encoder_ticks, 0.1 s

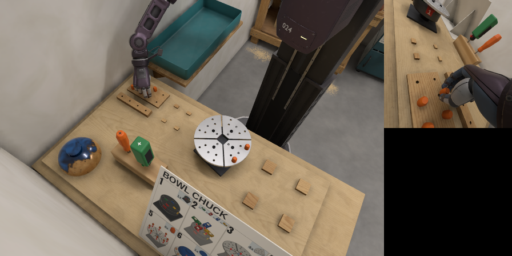R joints 64 61 -99 69 135 -36 -78, 486 -329 53, 0 0 -100, 58 81 0, 10, tips 13 27 104, 20 49 105, 6 50 105, -8 34 50, -18 33 45. Torso joints 801. Base. Camera 781 266 854, -35 -38 -86, -75 66 2
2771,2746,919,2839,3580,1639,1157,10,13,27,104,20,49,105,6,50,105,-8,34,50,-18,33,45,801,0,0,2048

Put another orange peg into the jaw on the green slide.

2840,2783,875,2967,3492,1660,1269,0,14,34,103,19,45,104,5,46,103,-8,35,49,-17,34,44,801,0,0,2048
